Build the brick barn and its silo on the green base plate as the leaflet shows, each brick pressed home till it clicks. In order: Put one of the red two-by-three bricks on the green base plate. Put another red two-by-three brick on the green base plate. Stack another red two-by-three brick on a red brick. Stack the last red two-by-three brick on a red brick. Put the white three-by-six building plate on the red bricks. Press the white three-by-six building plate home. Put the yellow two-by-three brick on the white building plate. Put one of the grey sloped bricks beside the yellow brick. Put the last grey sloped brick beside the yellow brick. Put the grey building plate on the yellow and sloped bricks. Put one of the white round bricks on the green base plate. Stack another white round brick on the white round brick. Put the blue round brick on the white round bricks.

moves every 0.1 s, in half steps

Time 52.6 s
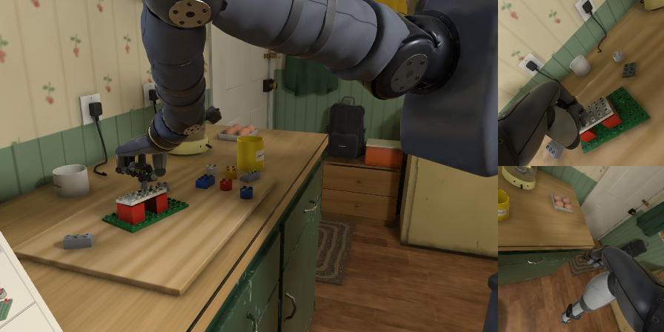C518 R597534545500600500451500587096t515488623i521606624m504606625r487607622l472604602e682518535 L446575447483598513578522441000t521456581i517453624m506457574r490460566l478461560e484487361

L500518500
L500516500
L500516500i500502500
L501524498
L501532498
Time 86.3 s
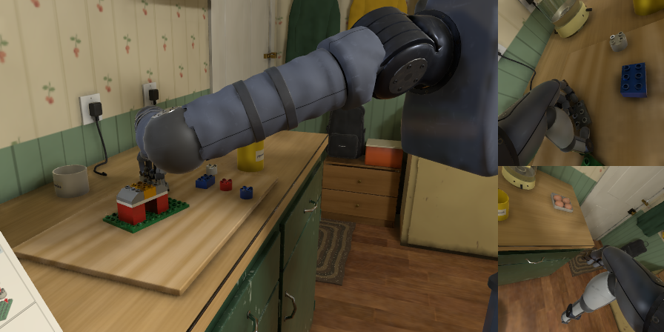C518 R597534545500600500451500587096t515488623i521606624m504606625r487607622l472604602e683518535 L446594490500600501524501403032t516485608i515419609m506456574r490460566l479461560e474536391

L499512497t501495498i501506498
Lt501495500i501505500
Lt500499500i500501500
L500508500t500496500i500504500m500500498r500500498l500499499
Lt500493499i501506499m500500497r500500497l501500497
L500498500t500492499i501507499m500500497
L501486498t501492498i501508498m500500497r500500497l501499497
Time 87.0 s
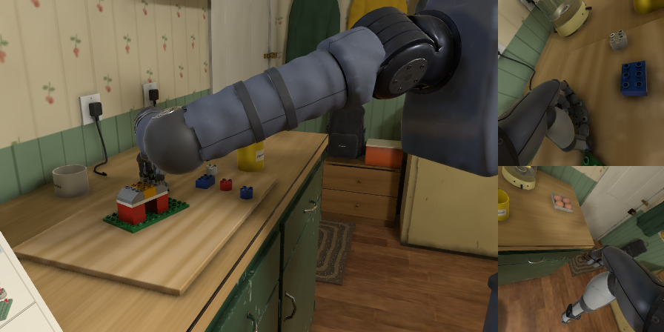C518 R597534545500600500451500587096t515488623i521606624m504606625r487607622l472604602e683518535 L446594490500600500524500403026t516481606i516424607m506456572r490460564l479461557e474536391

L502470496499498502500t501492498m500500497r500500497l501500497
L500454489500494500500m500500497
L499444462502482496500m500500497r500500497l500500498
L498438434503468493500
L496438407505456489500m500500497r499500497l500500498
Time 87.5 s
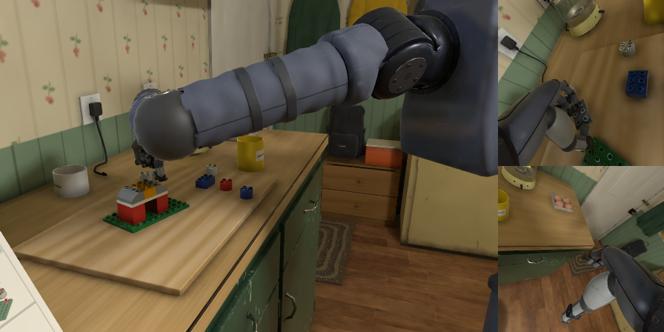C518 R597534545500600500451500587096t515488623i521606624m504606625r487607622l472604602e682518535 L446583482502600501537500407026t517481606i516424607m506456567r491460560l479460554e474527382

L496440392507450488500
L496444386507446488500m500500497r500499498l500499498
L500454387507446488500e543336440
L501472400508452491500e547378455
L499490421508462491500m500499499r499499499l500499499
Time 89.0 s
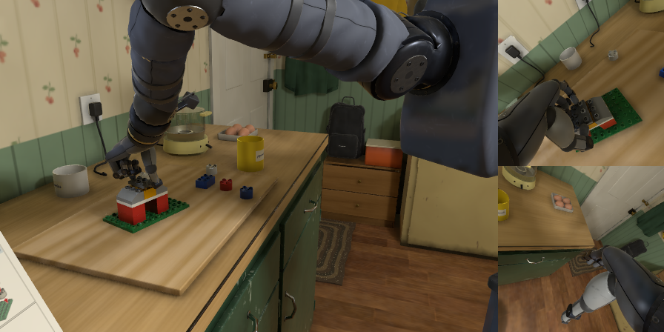C518 R597534545500600500451500587096t515488623i521606624m504606625r487607622l472604602e682518535 L445575448507599515581504441026t516481607i516424608m506455563r490457557l478458551e484487361

L500504500500496500500t501480493r500500499
L502502496
L503502497500502500500
L504502502500508500500
L500502504
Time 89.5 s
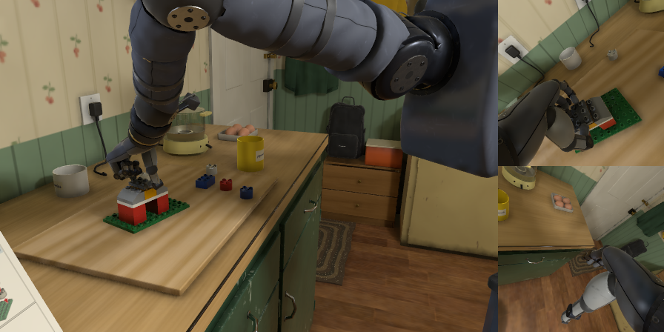C518 R597534545500600500451500587096t515488623i521606624m504606625r487607622l472604602e682518535 L446575448507599515580504440026t517480607i516423608m506455563r490457556l478458551e484487361

L498502504500498500500
L497502501500492500500
L496504498
L498504495500502500500
L502504494500508500500
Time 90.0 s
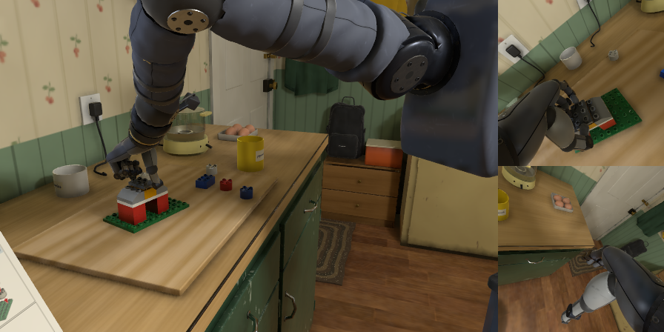C518 R597534545500600500451500587096t515488623i521606624m504606625r487607622l472604602e682518535 L445575448506599516581504441026t517480607i516423608m506455563r490457556l478458551e484488361

L503504499
L503506503500498500500
L501512503
L499520502
L498528499
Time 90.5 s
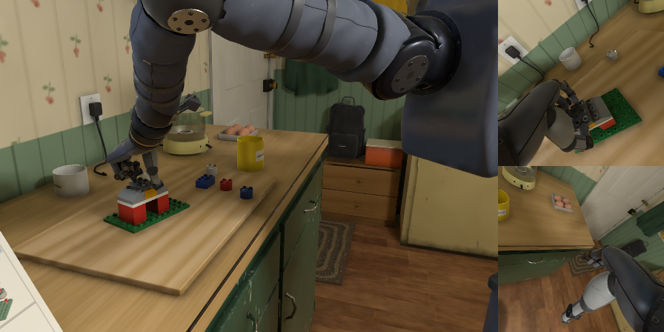C518 R597534545500600500451500587096t515488623i521606624m504606625r487607622l472604602e682518535 L446576448506599516580505441026t517480607i516423608m506455563r490457556l478458551e484488361

L498530499
L498526499
L497524501
L497512501
L497502501
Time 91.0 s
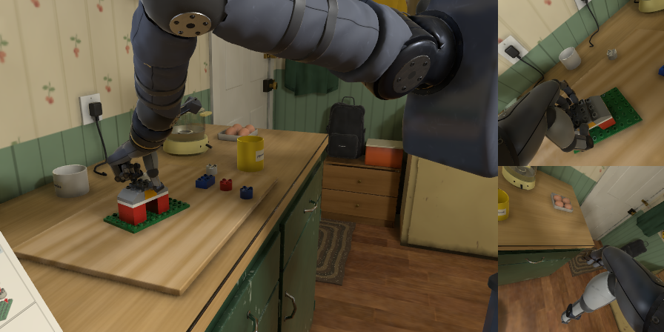C518 R598534545500600500451500587096t515488623i521606624m504606625r487607622l472604602e682518535 L446577448505599516580505441026t517480606i516423607m506455563r490457556l478458551e484489361

L497500501
hold
hold
L500500500t501485495i502515495
Lt500495499i501505499
Lt500501500i500499500
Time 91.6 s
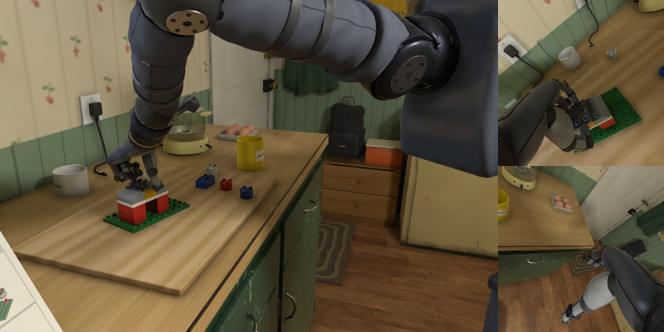C518 R597534545500600500451500587096t515488623i521606624m504606625r487607622l472604602e682518535 L445576448506599515580504441026t517480607i516423607m506455563r490457556l478458551e484488361

L500498500t500502500i500498501
L500484500t499504502i499496503
L500468500t499504503i499496505
L504460506t499508510i499490515m500501505r500502504l501502502
L507460514t499512515i500494514m500502507r500501503l500501503
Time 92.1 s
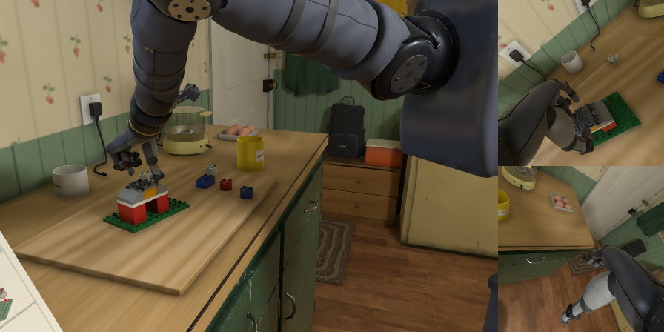C518 R597534545500600500451500587096t515488623i521606624m504606625r487607622l472604602e682518535 L446570449506599515581504441037t516487614i515414619m506456566r490458558l478459552e485485360

L508468521t501509512m500502508r500502507l500501504
L510480524t500505507i501498503m500500506l500501503
L506492516i500498501m500499504r500500504l501502504
Lr500500502
Lt499502500r500500502l501501503
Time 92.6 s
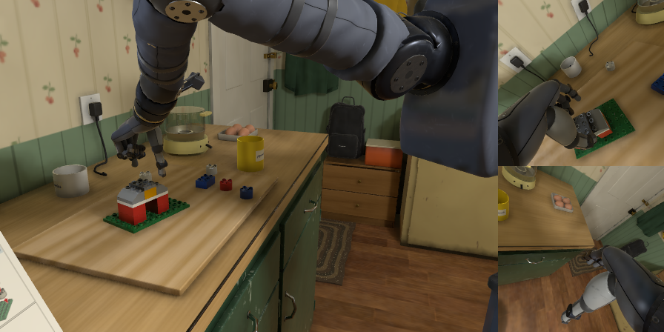C518 R597534545500600500451500587096t515488623i521606624m504606625r487607622l472604602e682518535 L447566453506599515580504441046t516494624i515410625m506456573r490459564l479461557e485485361

Lm500500501
hold
Lt500502500i501497500m500500504r500500501
Lt500506501i503492501m499498521
Lt500512500i506490501m498477542
Lt500513499i506487499m500445545
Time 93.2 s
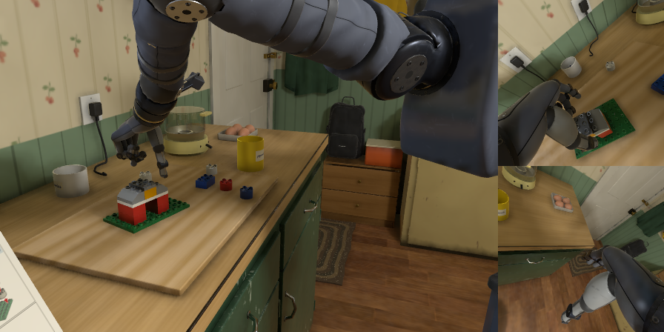C518 R597534545500600500451500587096t515488623i521606624m504606625r487607622l472604602e682518535 L447566453506599515580504441059t515502625i518402626m505454596r490459566l479461559e485485361

Lt500510499i506492499m501446530
Lm502463511
Lm501482500
hold
L501500503t500496501i500507501m500502499
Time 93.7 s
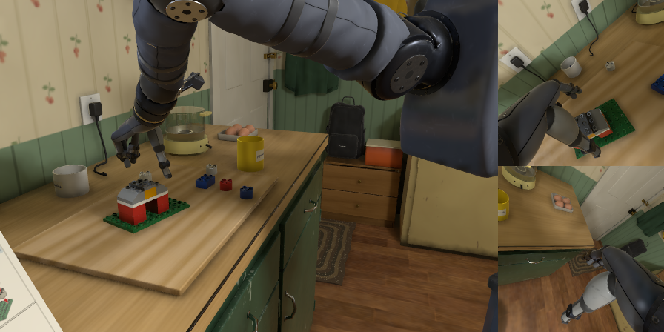C518 R597534545500600500451500587096t515488623i521606624m504606625r487607622l472604602e682518535 L447566453506599515580504441096t515512623i524395624m506396626r490459566l479461559e485485361

L507504518t500488501i500515501m500511500
L515508537500498500500t500484501i500514501m500512500
L523512558499496502500t500487500i500511500m500512500
L528514573497496501500t500488500i500510500m500512500
L533516581496496500500t500495500i500503500m500503500
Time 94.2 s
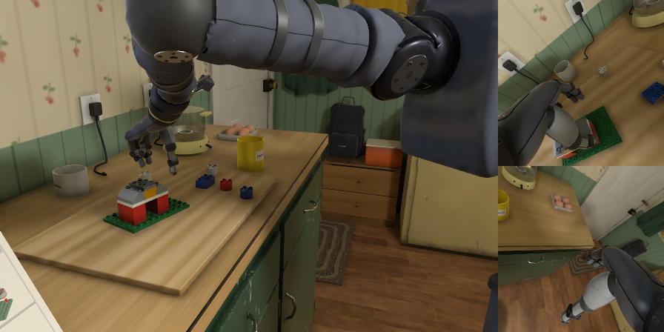C518 R597534545500600500451500587096t515488623i521606624m504606625r487607622l472604602e682518535 L452568464506599515582504442067t515495624i524413626m506412625r490459566l479461559e479498366

L533518586495496502500t501483499i499508499m500508499r500500498l500499499
L535518587494496504500t500498500i500501500m500501500r500501500l500500501
L535516587494496504500t500488499i500506500m500508499r500500499l500499499
L537516587492496503500t499505500i500499500m500501500r500500501l500500501e493600604
L537518587492496503500
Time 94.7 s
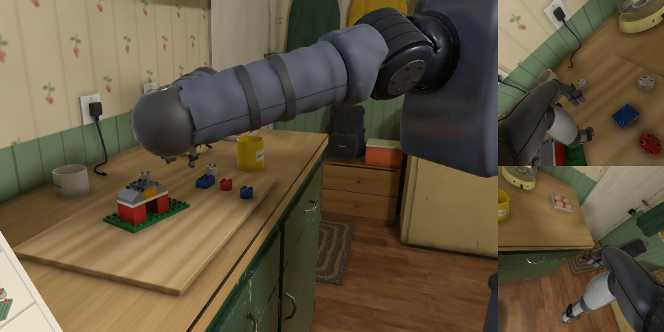C518 R597534545500600500451500587096t515488623i521606624m504606625r487607622l472604602e682518535 L460572484504599510584503445049t515483624i524419626m506419625r490460565l479461559e473530387

L537518587492496503500i500498500
L535518587492496503500
L535516587494496504500
L534516584494496504500
L531516576495496502500
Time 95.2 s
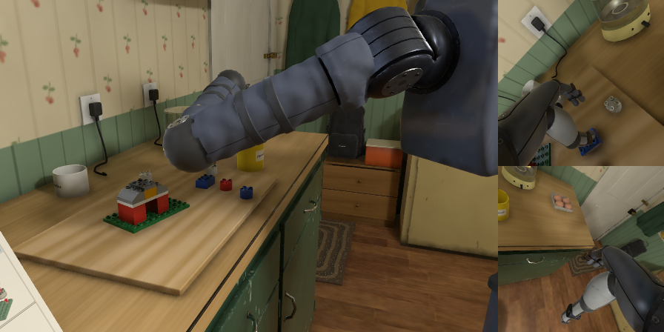C518 R597534545500600500451500587096t515488623i521606624m504606625r487607622l472604602e682518535 L470578509501600502586501449056t514489624i524418625m506418625r490460566l479461559e477544416

L525512563495496502500
L520508545
L514506530
L505504513
hold
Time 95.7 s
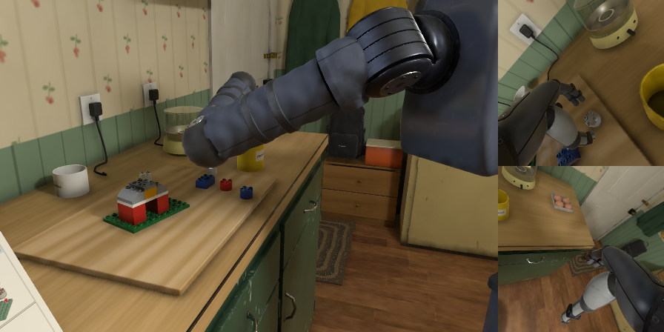C518 R597534545500600500451500587096t515488623i521606624m504606625r487607622l472604602e682518535 L474580521500600500587500450056t514489624i524418625m506418625r490460566l479461559e482547429

hold
L500500500
L500500500t501495500i500504500m500504500
L498508499t501494500i500505500m500505500
L499518497i500505500e498500495
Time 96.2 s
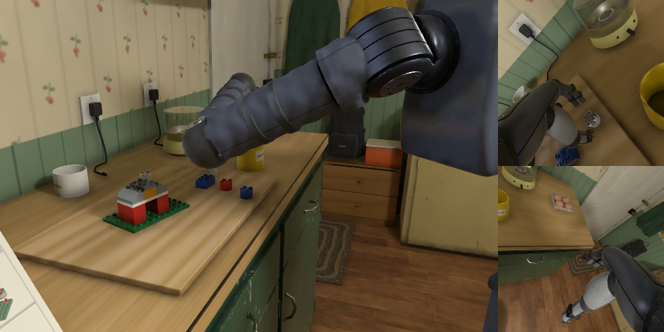C518 R597534545500600500451500587096t515488623i521606624m504606625r487607622l472604602e683518535 L474581520500600500587500450048t515485624i524421625m506422625r490460566l479461559e482547429

L499526497t500496500i500505500m500504500
L498526499t500496500i500505500m500504500
L500526500i500505500m500504500
L500520500t500497500i500505500m500504500
Lt500497500i500505500m500504500
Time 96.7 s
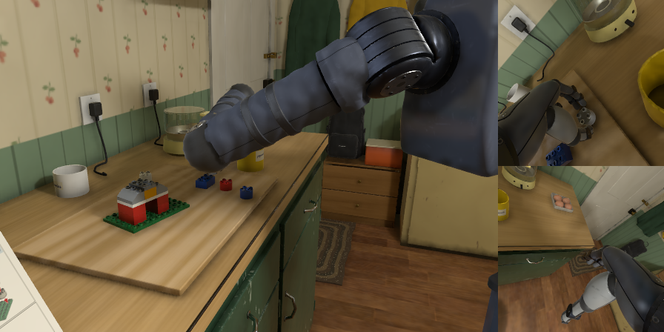C518 R597534545500600500451500587096t515488623i521606624m504606625r487607622l472604602e683518535 L474587520500600500587500450037t515480624i524429626m506427625r490460566l479461559e482548428

Lt500497500i500505500m500504500
Lt500496500i500505500m500504500
Li500505500m500504500
Lt500496500i500506500m500504500
L501498498t500501500i500501499m500504500
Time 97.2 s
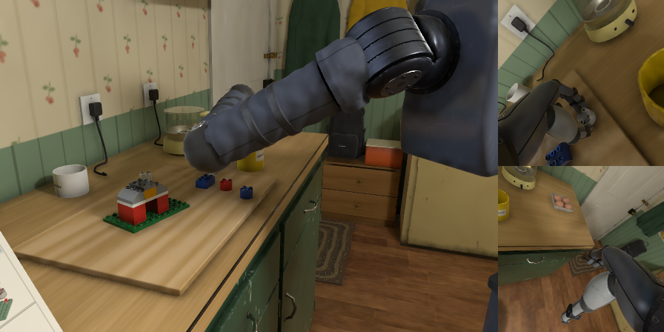C518 R597534545500600500451500587096t515488623i521606624m504606625r487607622l472604602e682518535 L474587520500600500587500450027t515477624i524435626m506433625r490460566l479461559e482549428

L498484495i500500499m500504500
L495468487500502500500m500504500
L481460464500508500500t500498500m500499500
L466466436500512500500t500488498i499505499m500503498r500500499l500500499
L453476411500518500500t501480495i499508498m500506497r500500497l501500497
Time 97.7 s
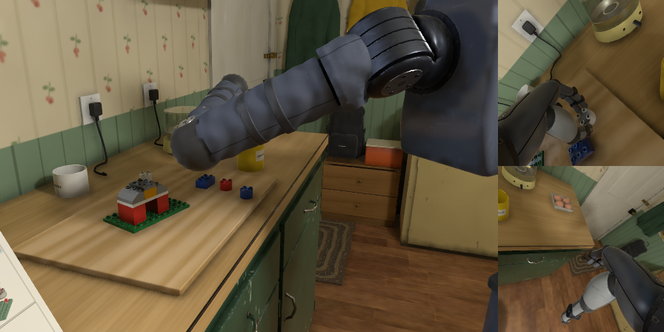C518 R597534545500600500451500587096t515488623i521606624m504606625r487607622l472604602e682518535 L469580510499600500583501445026t515476624i524435625m506435625r490460565l479461559e478545420

L449486400501520498500t501483496
L446494397501520498500t501482496i499509498m500509497r500500497e475442374
L446500397500522500500r500500497l501500497
L446504397498522499500t502480494i498511497m499510496
L449506400498520499500r500500497
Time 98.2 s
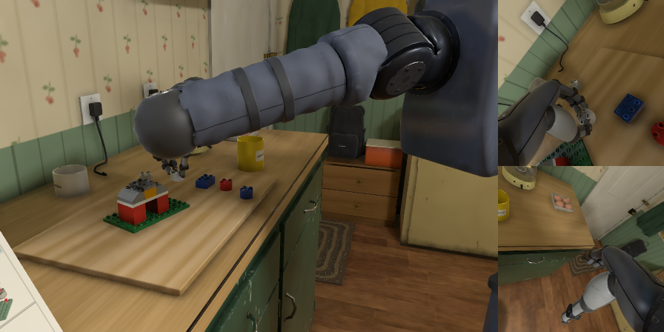C518 R597534545500600500451500587096t515488623i521606624m504606625r487607622l472604602e683518535 L455579483500600500571500429024t515475624i524436625m506436625r490460561l480461555e473529387

L456508414500516500500t502479494m499511496r500500497l500500498
L465510433501514498500t502477493i498512496m500512496
L480514461501508498500t502475492i498513496m500512495r500499497l500499498
L492516483500504500500
L498514495l500499499
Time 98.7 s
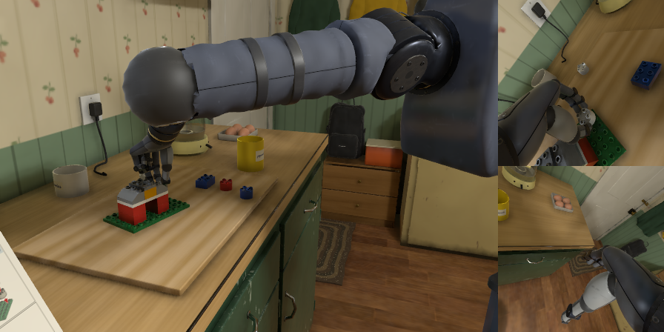C518 R597534545500600500451500587096t515488623i521606624m504606625r487607622l472604602e683518535 L449582471500600500564500423024t515475624i523436625m506436625r491459557l479460552e475515374

Lr499499499l500499499
hold
hold
L499506502501498498500r500498499l500499500
L498512504502498496500
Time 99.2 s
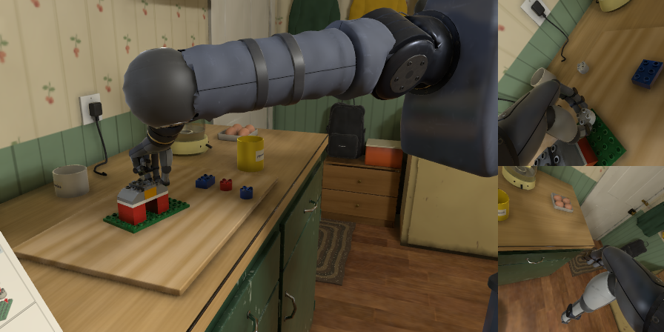C518 R597534545500600500451500587096t515488623i521606624m504606625r487607622l472604602e682518535 L448584471501600500565500424024t515475624i523436625m506436625r490458556l478459551e475516374

L497512501
L497506501
L499502497
hold
L503502499
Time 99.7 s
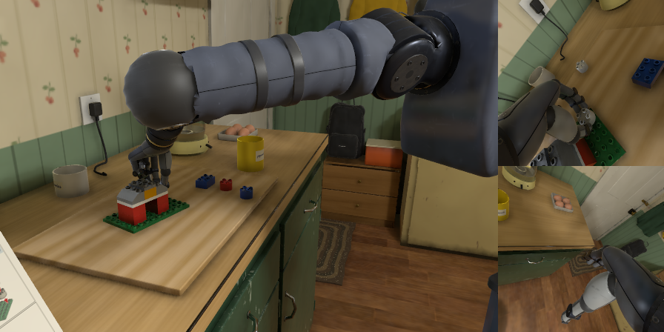C518 R597534545500600500451500587096t515488623i521606624m504606625r487607622l472604602e682518535 L448585471501600501565500424024t515475624i523436625m506436625r490457556l478458551e475516374

L504502502
L503502503
L500502504
L497502501
L494502498
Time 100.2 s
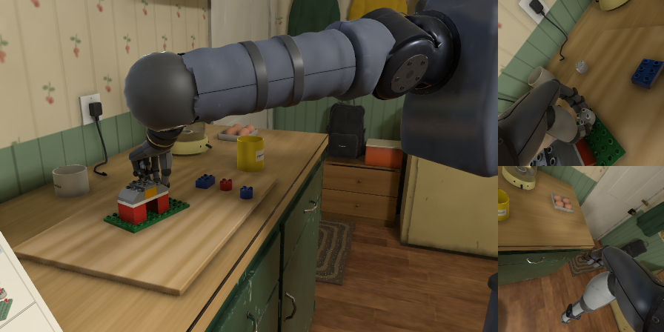C518 R597534545500600500451500587096t515488623i521606624m504606625r487607622l472604602e682518535 L448585471502600501565500424024t515475624i523436625m506436625r490457556l478458551e475517374

L498502495
L502504494
L503512497
L502520501
L501526503
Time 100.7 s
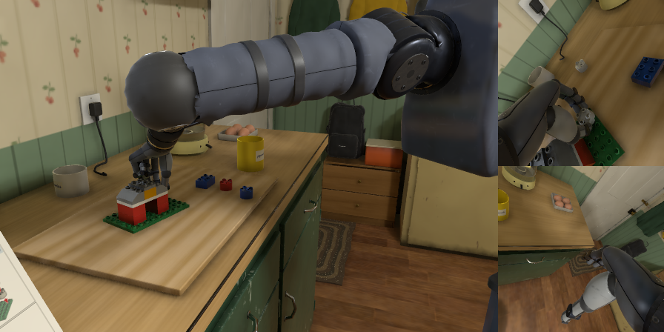C518 R597534545500600500451500587096t515488623i521606624m504606625r487607622l472604602e682518535 L448586471501600501565500424024t515475624i523436625m506436624r490457556l478458551e475517374

L499526502
L502526501
L502524501
L500512500
L500502500
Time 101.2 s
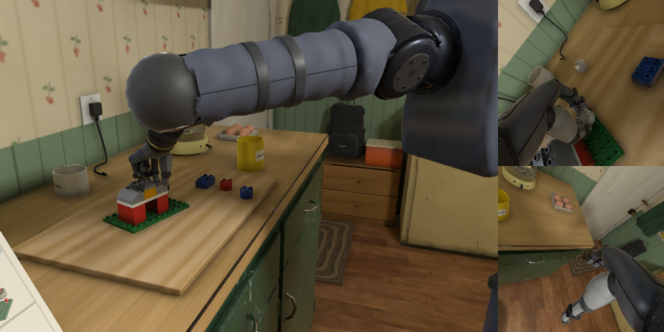C518 R597534545500600500451500587096t515488623i521606624m504606625r487607622l472604602e682518535 L448586471501600501565500424024t515475624i523437625m506437624r490457556l478458551e475517374

L502500501
hold
hold
hold
L500500500t502480494i499509497m500509497
Lt501493499i500503499m500503499
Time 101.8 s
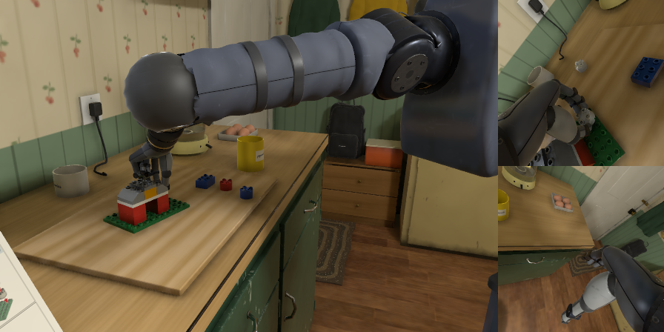C518 R597534545500600500451500587096t515488623i521606624m504606625r487607622l472604602e682518535 L448586471501600501565500424025t515476624i524436625m506436624r490457556l478458551e475517374

Lt500501500i500499500m500499500
L500496500t500502500i500498500m500498500
L499480502t500503500i499497500m500497500
L496460509500504500500t500504500i500496500m500496500
L483448534499518502500t500511500i500487500m500487500r500502504l501502502
L469450563499532502500i500485500m500485501r500501503l501503503
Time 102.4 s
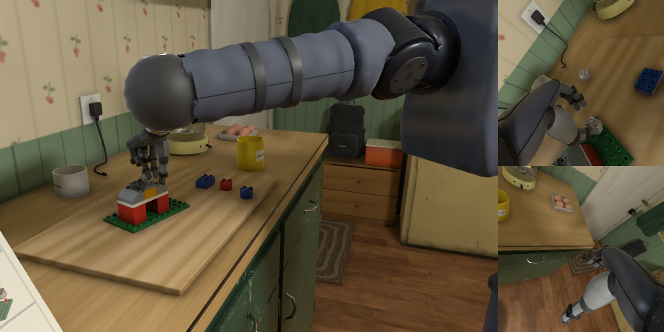C518 R597534545500600500451500587096t515488623i521606624m504606625r487607622l472604602e682518535 L446577475501600500558500419042t515484624i523426625m506426625r490458558l479459552e474517375

L457472592500548500500i500488500r500502507l500501504
L450498609500556500500r500500504l500501503
L451516605499554502500r500500504
L461522588500546504500r500500502l500500502
L474522561501534503500r500500502l500500502
